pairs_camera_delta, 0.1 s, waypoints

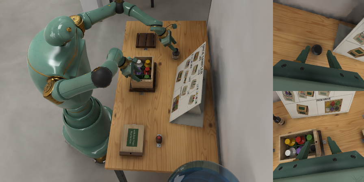R 12 -92 1566, 62 46 63, -5 83 -55, 58. L 249 -295 1746, 62 48 63, -9 83 -55, 58. Base. Camera 2264, -8 -55 -83

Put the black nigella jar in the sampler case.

R: position x=+3 y=+25 z=-17 rotation rx=-0.1 ry=+0.8 rz=+1.6 grip=-1 | L: position x=+1 y=+0 z=+1 rotation rx=+0.0 ry=+0.2 rz=-0.5 | base forward=+0 left=+0 turn_left=+0.0
